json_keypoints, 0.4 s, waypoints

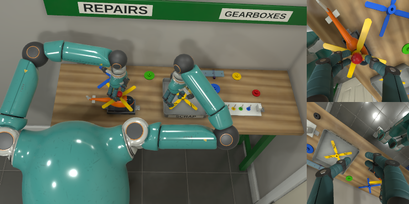R 263 -402 194, 0 0 -100, -54 84 0, 34, tips 0 -26 146, 12 25 147, -12 25 147. L 352 -174 121, 0 -1 -100, 76 -65 1, 33, tips 0 26 145, 12 -25 146, -12 -25 146. Base. Camera -440 -170 1342, 51 -10 -85, -9 -99 7
{"right": {"points": [263.5, -402.5, 314.1, 277.6, -424.5, 194.0, 248.6, -379.5, 194.3], "thumb": [0.0, -25.8, 145.8], "index": [11.5, 25.1, 146.9], "middle": [-11.5, 24.7, 147.0]}, "left": {"points": [351.8, -173.8, 240.6, 372.5, -191.7, 120.8, 332.0, -157.1, 120.4], "thumb": [0.0, 25.5, 145.4], "index": [11.5, -25.0, 146.4], "middle": [-11.5, -24.6, 146.3]}, "base": [0.0, 0.0, 0.000]}

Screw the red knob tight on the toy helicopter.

{"right": {"points": [263.6, -400.3, 313.8, 278.2, -423.9, 193.9, 248.9, -378.5, 193.6], "thumb": [0.0, -26.7, 145.8], "index": [11.5, 25.2, 146.9], "middle": [-11.5, 25.6, 147.0]}, "left": {"points": [352.2, -171.6, 240.6, 378.6, -167.6, 120.6, 326.3, -177.3, 120.6], "thumb": [0.0, 25.8, 145.5], "index": [11.5, -23.3, 145.9], "middle": [-11.5, -24.5, 146.3]}, "base": [-0.5, 0.0, 0.000]}
